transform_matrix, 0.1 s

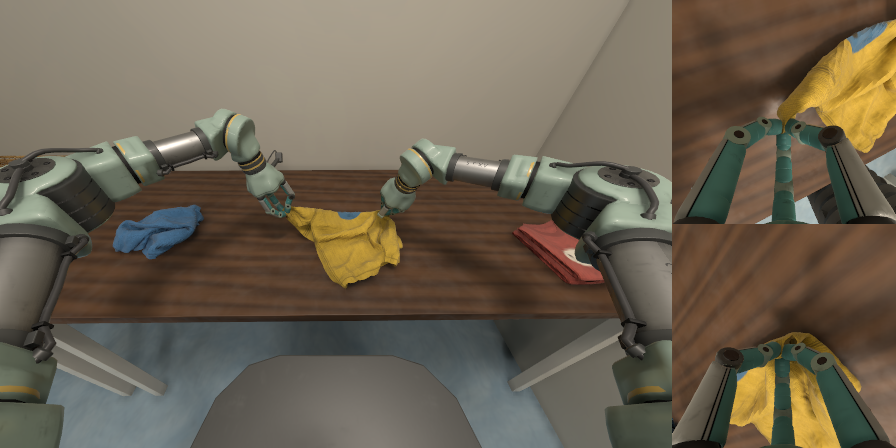R 670 -154 869, 43 13 -89, -84 -31 -45, 0, tips 0 -12 145, 3 2 146, -8 2 144. L 624 150 909, 14 -27 -95, 16 -94 29, 1, tips 0 9 146, 7 -5 146, -7 -4 147. Base. Head 0 40. Camera 112 0 1293, 76 0 -65, 0 -100 0
right matrix: 0.339 -0.838 0.427 0.670 -0.941 -0.313 0.130 -0.154 0.025 -0.446 -0.895 0.869; gripper: 0.000; thumb: 0.000 -0.012 0.145; index: 0.003 0.002 0.146; middle: -0.008 0.002 0.144
left matrix: 0.977 0.158 0.140 0.624 0.191 -0.944 -0.269 0.150 0.090 0.290 -0.953 0.909; gripper: 0.001; thumb: 0.000 0.009 0.146; index: 0.007 -0.005 0.146; middle: -0.007 -0.004 0.147
base: 0.000 0.000 0.000
head: 0.000 0.699

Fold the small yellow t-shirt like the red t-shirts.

right matrix: 0.329 -0.826 0.458 0.688 -0.944 -0.306 0.126 -0.154 0.036 -0.474 -0.880 0.852; gripper: 0.038; thumb: 0.000 0.016 0.125; index: -0.032 -0.019 0.109; middle: 0.024 -0.014 0.114
left matrix: 0.976 0.153 0.156 0.633 0.191 -0.944 -0.269 0.150 0.106 0.292 -0.951 0.897; gripper: 0.043; thumb: 0.000 -0.022 0.124; index: -0.027 0.015 0.111; middle: 0.031 0.018 0.108
